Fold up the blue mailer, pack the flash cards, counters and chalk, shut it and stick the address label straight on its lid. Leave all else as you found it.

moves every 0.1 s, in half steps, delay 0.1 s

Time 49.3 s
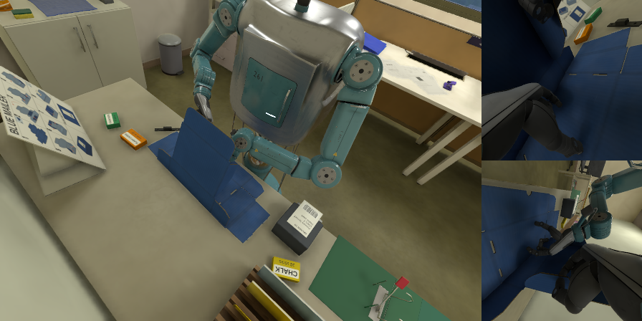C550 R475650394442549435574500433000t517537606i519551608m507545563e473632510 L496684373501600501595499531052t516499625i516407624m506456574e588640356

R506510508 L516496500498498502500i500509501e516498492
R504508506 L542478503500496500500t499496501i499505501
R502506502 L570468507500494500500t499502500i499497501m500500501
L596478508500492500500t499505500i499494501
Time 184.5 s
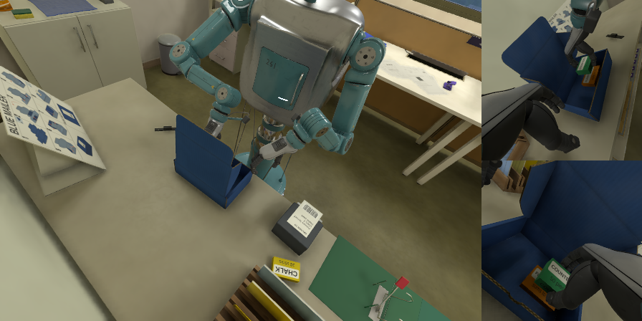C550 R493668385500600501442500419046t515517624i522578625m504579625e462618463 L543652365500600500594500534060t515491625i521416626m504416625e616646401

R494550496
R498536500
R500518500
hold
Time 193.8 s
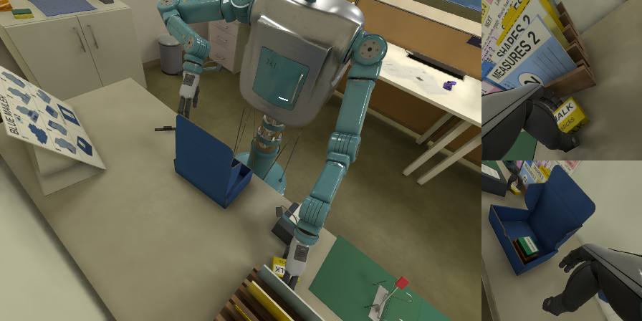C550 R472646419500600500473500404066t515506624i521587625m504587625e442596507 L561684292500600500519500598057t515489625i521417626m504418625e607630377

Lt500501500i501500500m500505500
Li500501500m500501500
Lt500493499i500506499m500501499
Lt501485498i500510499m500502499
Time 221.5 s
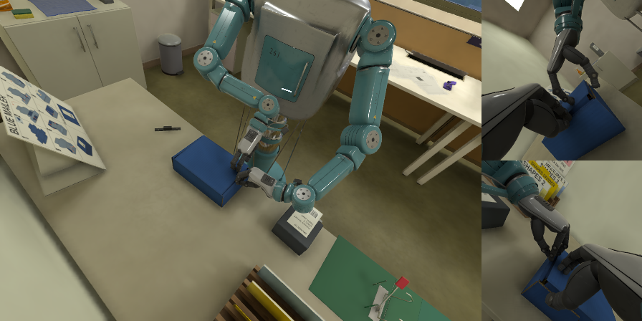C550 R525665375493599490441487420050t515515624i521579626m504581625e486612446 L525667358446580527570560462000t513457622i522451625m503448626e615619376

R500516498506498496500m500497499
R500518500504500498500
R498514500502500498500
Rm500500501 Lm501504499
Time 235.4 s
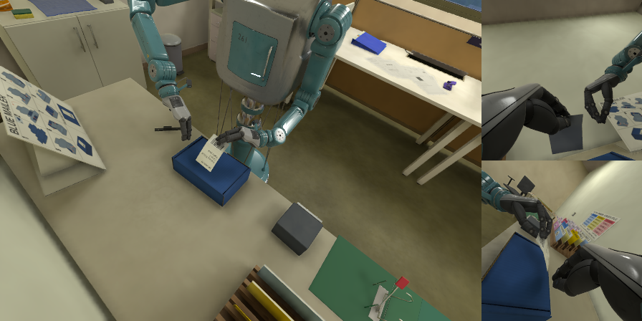C550 R473648386514595473546469417000t515541624i522550625m504549625e425575474 L503645382408533479521586546000t516457624i522447625m504442625e594640458

R526510477i500498499 L496532498504492506500e476502512
R547520461m501500500 L492550498506488508500e454502523
R563526449 L494552502506488508500e466500515
R569530443 L502546508e490500502
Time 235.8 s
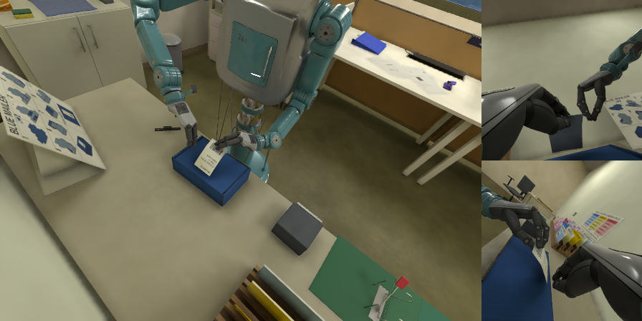C550 R479650380515595473546469417000t515541623i522550625m504549624e429578470 L502652382408530475514585550000t516457624i522447625m504442625e591641459

R567536449 L510544512e502500500
R557540459 L510544514e502500500
R542546475 L508540512e500500496
R526542489 L504532508e498500494
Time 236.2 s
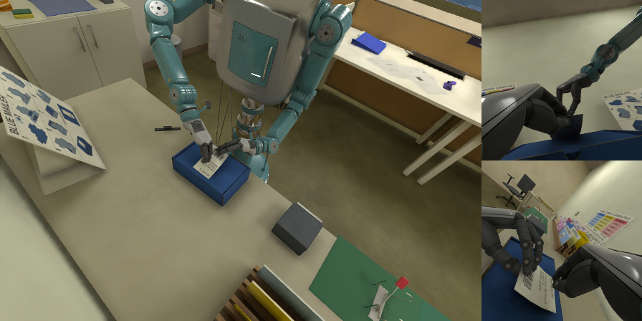C550 R493658370515595473546470417000t515541623i522550625m505549624e442586460 L504661384408529473512585551000t516457624i522447625m504442625e590641460

R512526498 L502518504e498500496
hold
hold
R498512498
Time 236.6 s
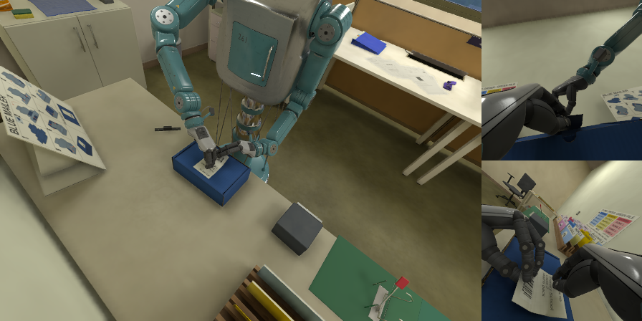C550 R495663370514595473546469417000t515541623i522550625m505549624e447590458 L504664385408529473512585551000t516457624i522447625m504442625e589641459

R496524496t501503500i499497499
R496526496
R498522498
R498522500t501515494i498488495m500495498 Lt502493497i499509496
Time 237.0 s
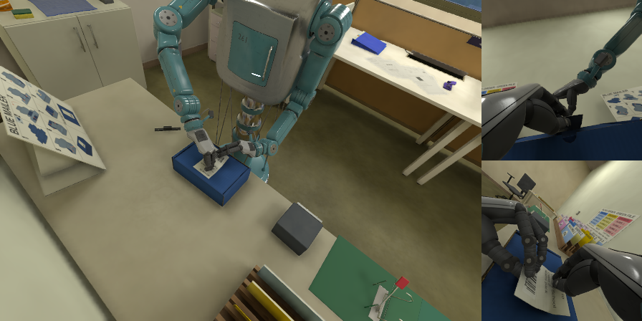C550 R495666369515595472546469417000t515542623i522551626m505549625e449590457 L504664385408530473512585551000t515457624i521447625m504442625e589641459

R498524500t503527485i498479489m500490494 Lt502491497i499510496m501503499
Rt505533479i497473485m501487492 Lt502490496i499511495m501503498
R498520500m501489493 Lt502489495
Rt506529482m503489495 Lt502488495i498511495m500504498
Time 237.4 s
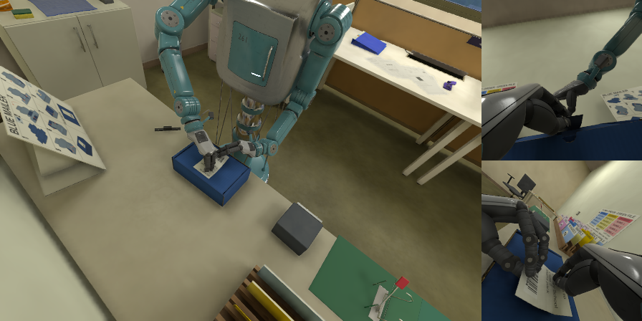C550 R495666369515595472546468417000t514548621i521551625m503547622e450590456 L505664385408529473512585551000t515457624i522448625m504442625e589641459

Rt506528483i497475486m502491496
Rt506529483i497474486
Ri497474486
Lt502491497i500509497m500502499
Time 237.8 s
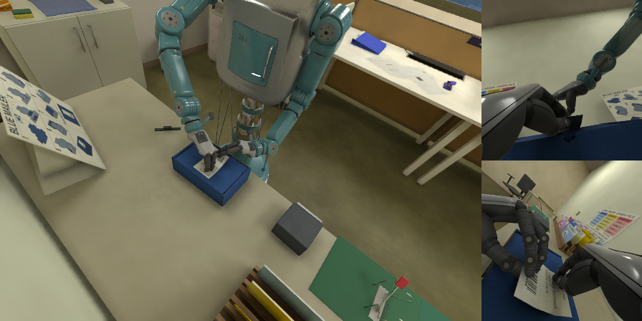C550 R495666369515595472546468417000t514548621i521550625m503546622e451590456 L504664385408529473512585551000t515457623i520448625m504443625e589641459

Rt507529482 Lt501497499i500503499m500501500
Ri497475485 L500496500t500501500i500499500m500499500
L500494500t500501500m500498500
L500494500t500502500i500498500m500498500
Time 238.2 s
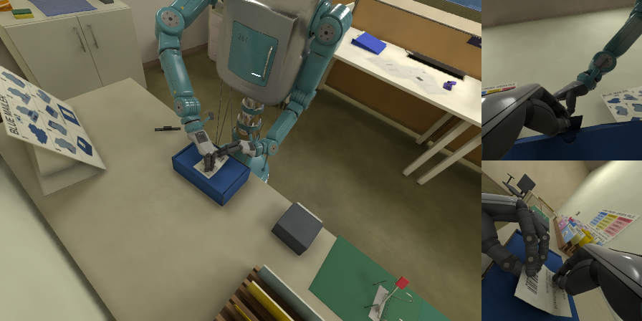C550 R495666369515595472546468417000t513548621i521549625m503546622e451590456 L504663385408529473512585551000t514458624i521447625m504442625e589641459

L500494498t501502500i500497500m500497500
L500494498t501507500i500493500m500495500
L502494500t502509500i500493500m500496500
Ri497475486 Lt503509500i500494500m500499500
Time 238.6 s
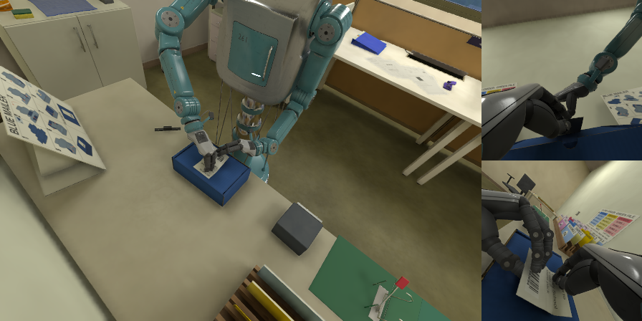C550 R495666369515595472546468417000t513548621i521549625m503545622e451590456 L504662385408530473512585551008t513464624i521443625m504438625e590641459

L502498504t504507500
L504498508
L506498510t505503500
L508498512t506501500
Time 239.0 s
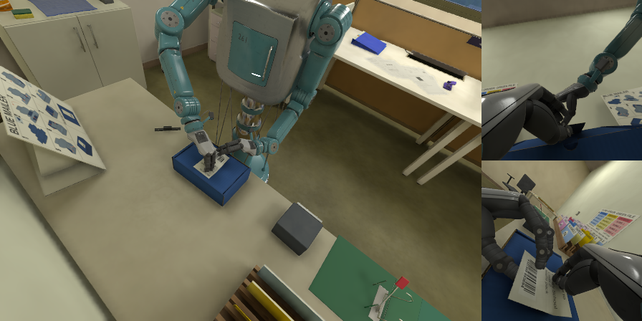C550 R495666369515595472546468417000t513548621i521549625m503545622e450590456 L505662386408530473513585551019t512472624i521438625m504438625e590640460

L508498512t507500501
L508498512t508499501
L508498512t508498501
L510498514
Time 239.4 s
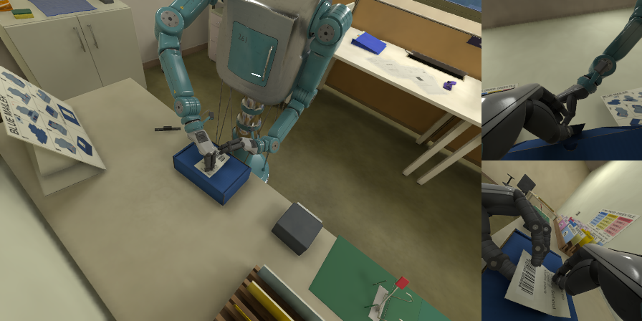C550 R495666369515595472546468417000t513548621i521549625m503545622e450590456 L506662387408530473512585551019t512472625i521438625m504438625e591640462

L510498514t509498500
L508498514
L508500512t503498499
Rt507529482 L506500506t496499500
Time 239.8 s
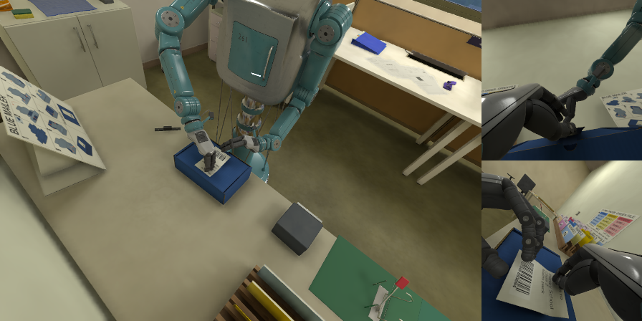C550 R495666369515595472546468417000t513548621i521549625m503545622e450590456 L508661390408529473512585551017t521470625i521438625m504438625e593639464

L502500502t495499500
Lt496500500
hold
L500502498
Rt506527484i497477487m502493497
Rt504520489i498483492m501496499
Rt503512493i499488495m501498500
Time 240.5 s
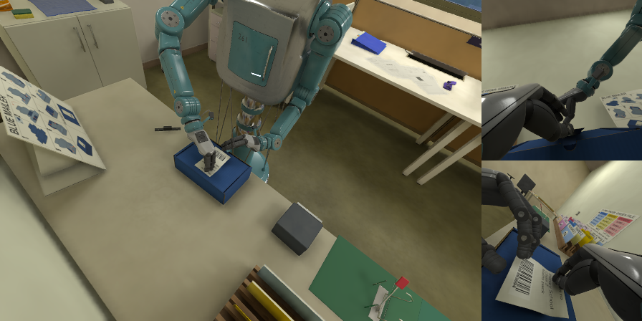C550 R495666369515595472546468417000t513548621i521549625m503545622e450590456 L509661391408529473512585551016t516469624i521438625m504438625e593639465

Rt503514493i498486494 L498502496
Rt505527483i497477487m502494497
Rt505528482m501493496
Ri496478487m501492496
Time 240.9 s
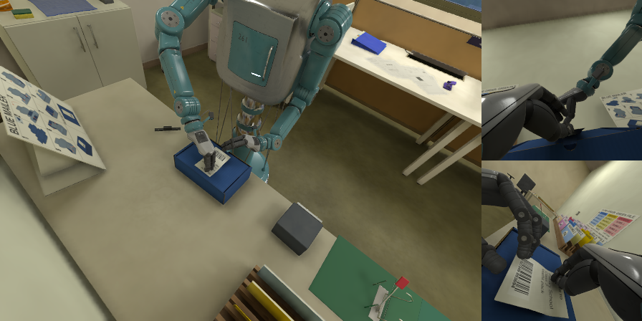C550 R495666369515595472546468417000t514549620i523547625m504546622e450590456 L508661390408529473512585551016t516469624i521438625m504438625e593639465

Rt505527483i497477486
L504498502e510498504
Ri496476486 L510492512e516496512
L520480510t500506500i501494501m500494501e526494515
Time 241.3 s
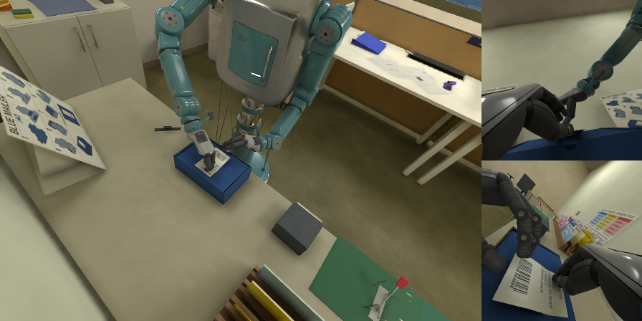C550 R495666369515595472546468417000t515550620i522548625m505547622e450590456 L509661391408529473512585551016t516469624i521438625m504438625e594639465

Rt503521487i497481490m499493497 L534468491t500512500i501488501m500488501e536492505
Rt502514492i498486494m499496499 L547458471t500516500i500483500m500483500e548492491
Rt501506496i499492497m499498501 L559450457t500518500i500482500m500482500e556492481
R496510504t501498499i502498499m501501502 L563448449t500519500i500482500m500482500e559490473
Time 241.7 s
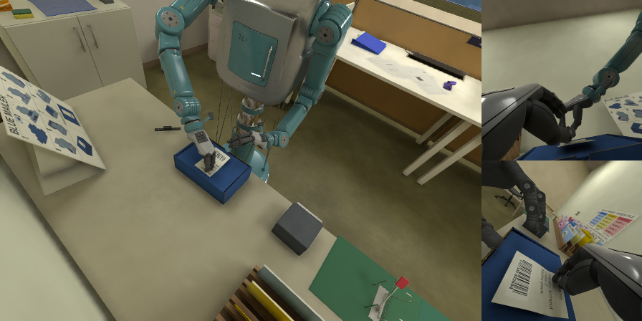C550 R495666369515595472546468417000t513551620i520547624m503547622e451590456 L516655390408530473513585551036t515478625i521428626m504427626e601638466

R496498502t501492501i504503501m500503503 L563446445t500519500i500482500m500482500
R506490514t499492501 L561448449t500519500i500482500m500482500e542488475
R519486528502500500500i501504502 L555452455t500517498i500484498m500483499e524492486
R521490532t498493501 L539466469e510498492
